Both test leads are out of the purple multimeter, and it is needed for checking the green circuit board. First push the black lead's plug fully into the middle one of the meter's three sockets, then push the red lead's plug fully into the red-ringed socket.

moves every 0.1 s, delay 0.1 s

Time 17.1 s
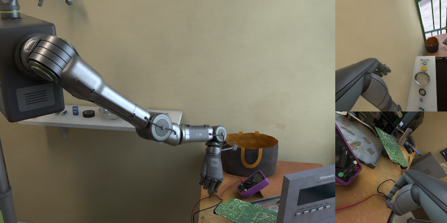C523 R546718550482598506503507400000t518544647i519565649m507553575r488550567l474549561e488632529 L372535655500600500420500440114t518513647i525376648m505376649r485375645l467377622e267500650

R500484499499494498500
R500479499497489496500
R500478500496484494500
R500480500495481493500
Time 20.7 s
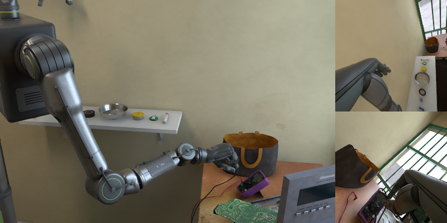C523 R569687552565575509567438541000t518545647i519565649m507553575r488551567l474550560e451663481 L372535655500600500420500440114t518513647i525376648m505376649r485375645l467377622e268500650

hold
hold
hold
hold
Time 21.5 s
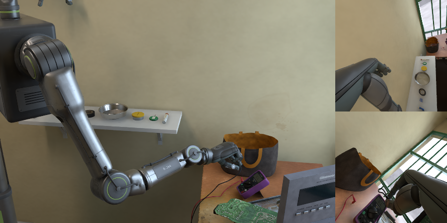C523 R572685553565575513562438548000t518545647i519565649m507553575r488551567l474550560e455661479 L372535655500600500420500440114t518513647i525376648m505376649r485375645l467377622e268500649

R502492501494500521500
R502491501493499523500
R502491501493499524500
R503491501493499524500
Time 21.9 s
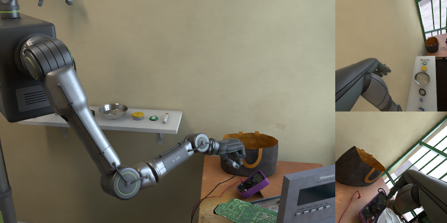C523 R573684554547588507574456551000t518545647i519565649m507553575r488551567l474550560e463658480 L372535655500600500420500440114t518513647i525376648m505376649r485375645l467377622e268500649

R503492501493500523500
R503492501493500523500
R503492501493500523500
R503491500493500523500
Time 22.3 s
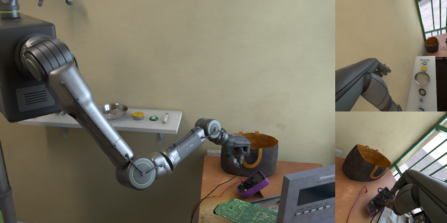C523 R573682554524597500582480554000t518545647i519565649m507553575r488551567l474550560e475651483 L373535655500600500420500440114t518513647i525376648m505376649r485375645l467377622e268500650

R503491500494501523500
R502492500495500517500
R501494500497500511500
hold
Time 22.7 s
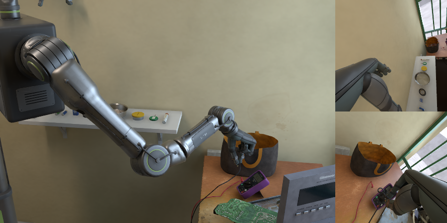C523 R573680554502600493584502554000t518545647i519565649m507553575r488551567l474550560e486643488 L373535655500600500420500440114t518513647i525376648m505376649r485375645l467377622e268500650

hold
hold
R500499499
R500500499500501499500
R498503499500507499500
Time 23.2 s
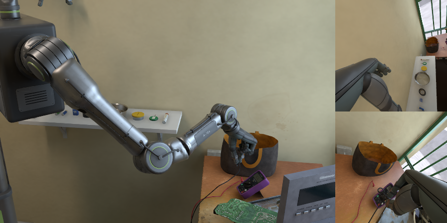C523 R573680554499600492584505555000t518545647i519565649m507553575r488551567l474550560e489641489 L372535655500600500420500440114t518513647i525376648m505376649r485375645l467377622e268500650

R495507499499514498500
R494509499499520498500
R494510499498524498500
R494510499499525496500
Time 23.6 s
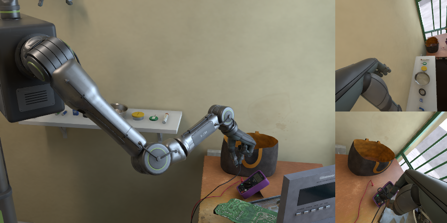C523 R572682554499600491589504545000t518545647i519565649m507553575r488551567l474550560e486643491 L373535655500600500420500440114t518513647i525376648m505376649r485375645l467377622e267500649

R495510499499525494500
R495509499499525493500
R495509499499525492500
R495508499500524491500
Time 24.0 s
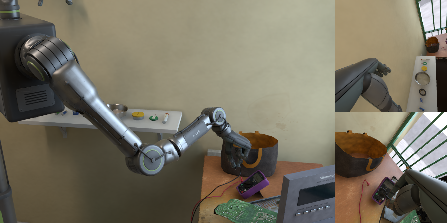C523 R571685554501600491598500519000t518545647i519565649m507553575r488551567l474550560e481647497 L373535655500600500420500440114t518513647i525376648m505376649r485375645l467377622e268500649

R496508499501524490500
R496508499501524490500
R497508499502524490500
R497509499503523490500
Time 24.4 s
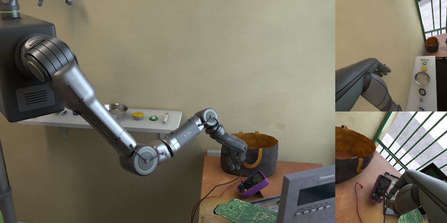C523 R570688553509599491599491492000t518545647i519565649m507553575r488551567l474550560e475650503 L372535655500600500420500440114t518513647i525376648m505376649r485375645l467377622e268500649

R497508499503523489500
R497509499504523489500
R497508499504523489500
R498508499505523489500
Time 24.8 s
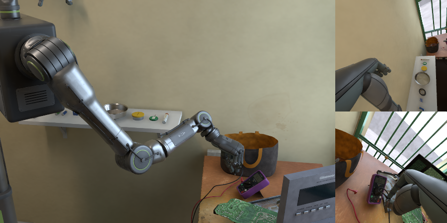C523 R569691553517598491592481467000t518545647i519565649m507553575r488551567l474550560e471652509 L372535655500600500420500440114t518513647i525376648m505376649r485375645l467377622e268500649

R498509499506522489500
R498510498506522488500
R498510498507522488500
R498510499508521487500
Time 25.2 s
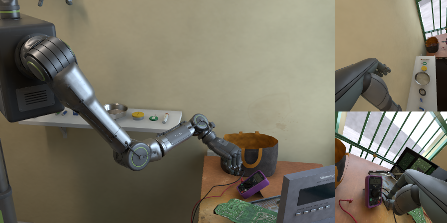C523 R569694553526596492579474444000t518545647i519565649m507553575r488551567l474550560e469652515 L372535655500600500420500440114t518513647i525376648m505376649r485375645l467377622e268500650

R499510498509520487500
R499514498509516485500
R500517498508512482500
R501522497506507479500
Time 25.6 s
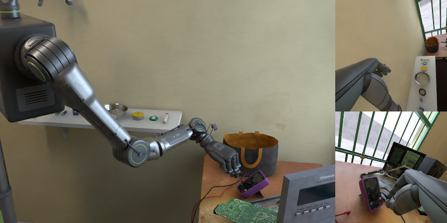C523 R570696553536593493563470428000t518545647i519565649m507553575r488551567l474550560e467651519 L372535655500600500420500440114t518513647i525376648m505376649r485375645l467377622e268500650

R502526497505503477500
R503526498504500481500
R504524499503499486500
R504516499
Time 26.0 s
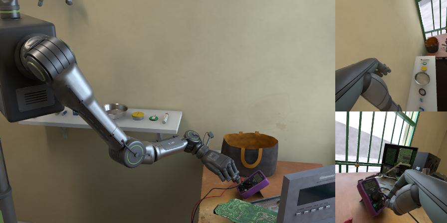C523 R571704553557582497548463421000t518545647i519565649m507553575r488551567l474550560e464653521 L372535655500600500420500440114t518513647i525376648m505376649r485375645l467377622e268500650

hold
hold
hold
hold
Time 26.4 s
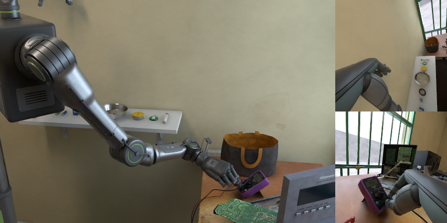C523 R573708553563578498546461421000t518545647i519565649m507553575r488551567l474550560e464652522 L372535655500600500420500440114t518513647i525376648m505376649r485375645l467377622e268500650

hold
R499501499
R499502498500499501500
R499503499
R500503498
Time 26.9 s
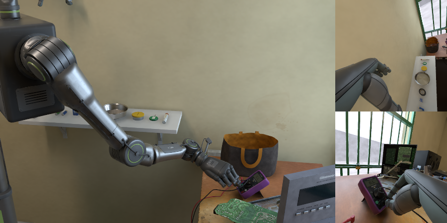C523 R572709553563578498547461421000t518545647i519565649m507553575r488551567l474550560e464652522 L372535655500600500420500440114t518513647i525376648m505376649r485375645l467377622e268500650

R501503499500500501500
R502502499
R502502499
R502502499
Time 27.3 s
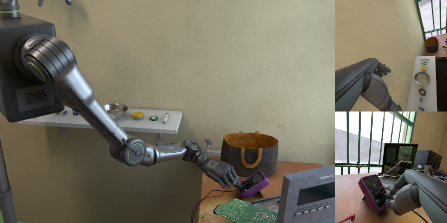C523 R573710553562579499547461421000t518545647i519565649m507553575r488551567l474550560e465652522 L372535655500600500420500440114t518513647i525376648m505376649r485375645l467377622e268500649

R502502499
R501502500
R501503500
R501503501
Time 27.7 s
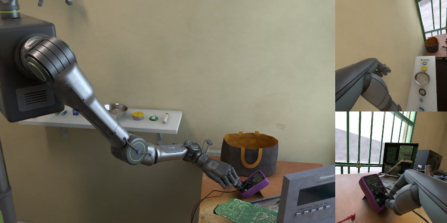C523 R573711553562579498547461421000t518545647i519565649m507553575r488551567l474550560e466651523 L372535655500600500420500440114t518513647i525376648m505376649r485375645l467377622e268500650

R501503501
hold
R500503500
R500503500
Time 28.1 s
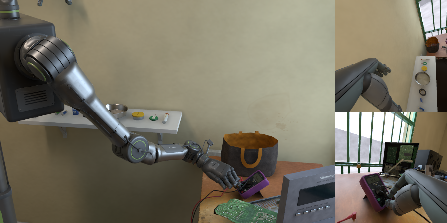C523 R574711554562579498547461421000t518545647i519565649m507553575r488551567l474550560e467650524 L372535655500600500420500440114t518513647i525376648m505376649r485375645l467377622e268500649

R500503500
R500502500
R500502500
hold
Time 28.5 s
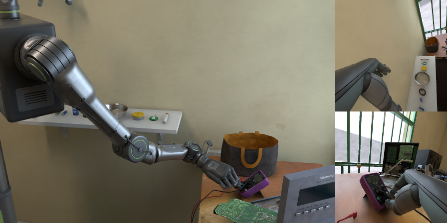C523 R574712554562579498547461421000t518545647i519565649m507553575r488551567l474550560e467650525 L372535655500600500420500440114t518513647i525376648m505376649r485375645l467377622e268500649

hold
hold
R501501500500499502500t504524491i505475489
R502501499501499503500t505535484i507465481l500500501
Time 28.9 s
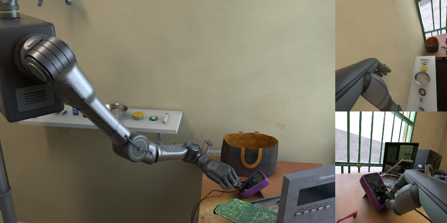C523 R573712554562579498547461421000t518545647i519565649m507553575r488551567l474550560e467649525 L372535655500600500420500440114t518513647i525376648m505376649r485375645l467377622e268500649

R503500499501498505500t505536483i507464480
R504500498502498507500t505536482i508463479
R505500498502497510500l501500500
R506500498502497512500
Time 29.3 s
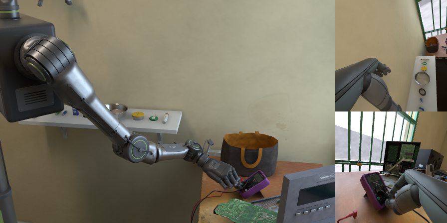C523 R574712554559581499550463421000t519545647i520565649m507553575r488552567l473550561e467650524 L372535655500600500420500440114t518513647i525376648m505376649r485375645l467377622e268500649

R507501498503496513500
R508501498503496514500
R507502498503497511500
R506503498
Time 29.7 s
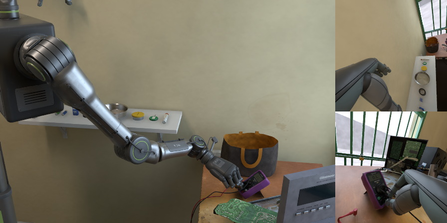C523 R575711554548588503556472422000t518546647i519565649m507553575r488552567l474550561e470649521 L372535655500600500420500440114t518513647i525376648m505376649r485375645l467377622e268500649

hold
hold
hold
hold
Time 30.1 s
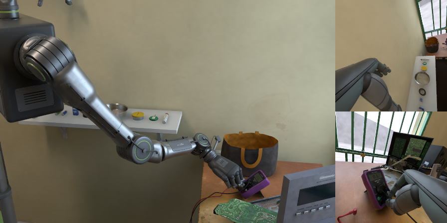C523 R576712554543590505559476423000t517546647i519565649m507553575r488552567l474550561e472649520 L372535655500600500420500440114t518513647i525376648m505376649r485375645l467377622e268499649

R504505502499500501500
R506507504498501503500
R507509505498501503500
R508510506498501503500
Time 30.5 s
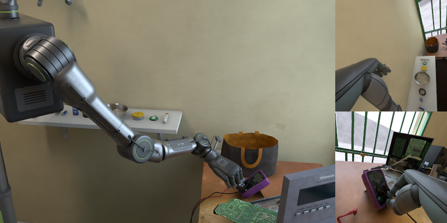C523 R576712554542591504559476423000t517546647i519565649m507553575r488552567l474550561e473648521 L372535655500600500420500440114t518513647i525376648m505376649r485375645l467377622e268499649

R506511504t507535483i508462479
R504511503500500502500
hold
hold
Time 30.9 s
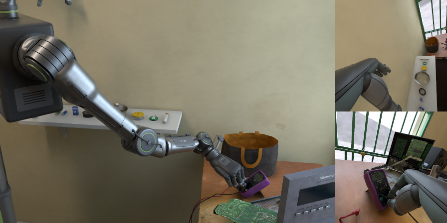C523 R577712555541591501558475423000t512548646i519565649m507553575r488552567l474550561e476644525 L371535655500600500420500440114t518513647i525376648m505376649r485375645l467377622e268499649

hold
hold
hold
R501504500t510534484i508463480
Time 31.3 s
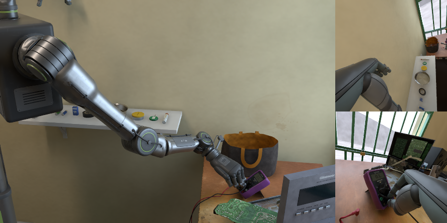C523 R577712555540591501558475422000t512548646i519565649m507553575r488552567l474550561e476644525 L371535655500600500420500440114t518513647i525376648m505376649r485375645l467377622e268499649

R500500498500500500500t508524490i505472487m500500502r500499502l501499502
R500499498t507506498i502492496m500500505r500498504l502497504
R499498498t506493502i499507500m500497510r500497510l501498506
R498497499t506491502i498509500m500499511
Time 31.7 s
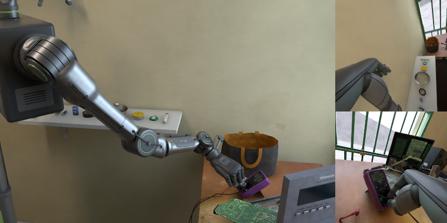C523 R577712555540591501558475422000t512547646i520565649m508553577r488550569l475549562e476645524 L372535655500600500420500439114t518513647i525376648m505376649r485375645l467377622e268499649

R497493499t506491502i498510501l500499503
R493486498i498508501m500500503r500500503l500500502
R489480498500499501500t500499500m500500502l500500502
R489473501498493502500r500500502l500500502
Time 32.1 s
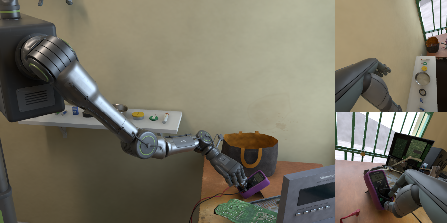C523 R577711555540591501558475422008t519537648i518574649m508552587r488548577l474547568e474646523 L373535655500600500420500440114t518513647i525376648m505376649r485375645l467377622e267500649

R490470504495487504500i499501500l500500502
R493469507493482506500t499501500i500498500
R496471509492480507500l501500501
R500473512492480507500l501499501
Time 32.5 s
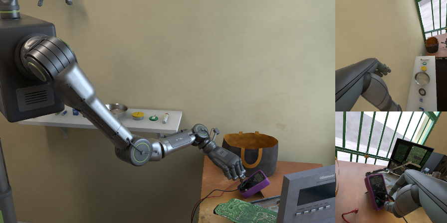C523 R573702556537593501567474430008t518538648i518576649m508552589r488548579l474547570e469650518 L372535655500600500420500440114t518513647i525376648m505376649r485375645l467377622e267500649

R503476513492479507500
R505478515492479507500i500499500
R507480515493479507500
R508481517493479507500
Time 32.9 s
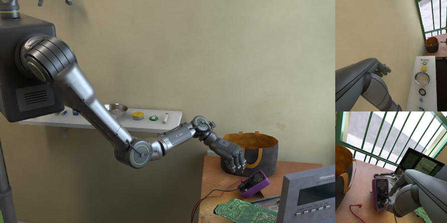C523 R573694560530596500582474449007t518538648i518574649m508552589r488548579l475546571e470651516 L372535655500600500420500440114t518513647i525376648m505376649r485375645l467377622e268500649

R509482517493479507500
R511483518492479507500
R512484519492480507500
R513485520492480507500
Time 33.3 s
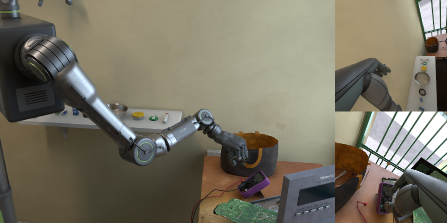C523 R576689566522597497593478471006t518538648i518573649m508552589r488548579l475546571e474648516 L372535655500600500420500440114t518513647i525376648m505376649r485375645l467377622e268500650

R515485522493480507500
R516488522494482506500
R516490520495485505500
R512493514
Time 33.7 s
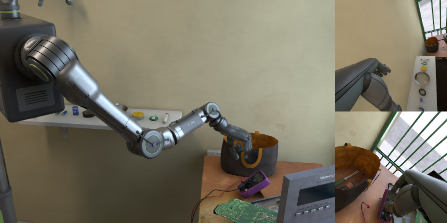C523 R580685573516598493598483494006t518538648i518573649m508552589r488548579l475546571e481642520 L372535655500600500420500440114t518513647i525376648m505376649r485375645l467377622e267500650

R506496507
hold
hold
hold
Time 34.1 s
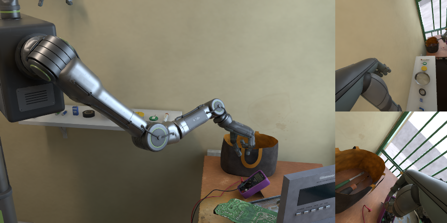C523 R583683577514599491599486502006t518538648i518573649m508552589r488548579l475546571e485638522 L373535655500600500420500440114t518513647i525376648m505376649r485375645l467377622e267500650

hold
R500500499
R500504499e502502502 L499504499e501503500
R500511499e502509502 L499511498e501510500
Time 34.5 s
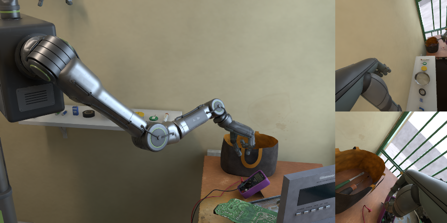C523 R583683577514599491599486502006t518538648i518573649m508552589r488548579l475546571e485638522 L372535655500600500420500440114t518513647i525376648m505376649r485375645l467377622e267500650

R499520499e501518502 L499520498e501520502
R499528499e501523502 L499529498e502529507
R499531499e501526502 L499531499e502531507
R500531499e501527502 L499531499e502531506
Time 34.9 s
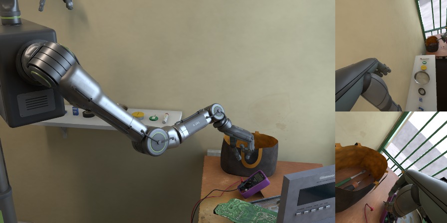C523 R583689577514599491599486502006t518538648i518573649m508552589r488548579l475546571e485643522 L372540655500600500420500439114t518513647i525376648m505376649r485375645l467377622e268506651

R500529499e501527501 L499529499e501528501
R499528498e502527501 L498528498e501527499
R499527498e501527501 L498528497e501527499
R499527498e502526501 L498527498e501526498
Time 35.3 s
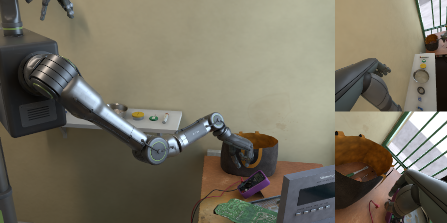C523 R583700577514599491599486502006t518538648i518573649m508552589r488548579l475546571e484652522 L372551655500600500420500440114t518513647i525376648m505376649r485375645l467377622e268516653

R500525499e502526502 L499525498e500523495
R500520499e503525501 L499520499e499517488
R500512499e503517501 Le499510488
L499505498
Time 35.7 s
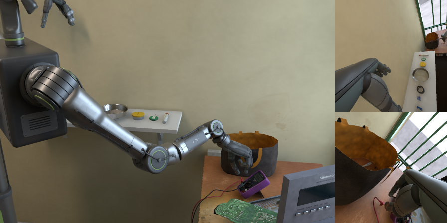C523 R583708577514599491599486502006t518538648i518573649m508552589r488548579l475546571e485660522 L372559655500600500420500439114t518513647i525376648m505376649r485375645l467377622e268524652

hold
hold
hold
hold
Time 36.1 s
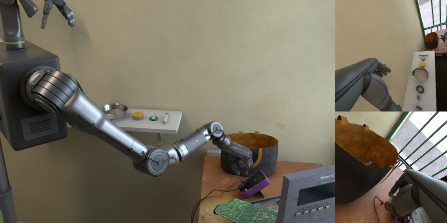C523 R583708577514599491599486502006t518538648i518573649m508552589r488548579l475546571e485663522 L372560655500600500420500440114t518513647i525376648m505376649r485375645l467377622e267525649

R500507499499501499500
R500514498499503498500
R500520498499505497500
R501521497499505497500
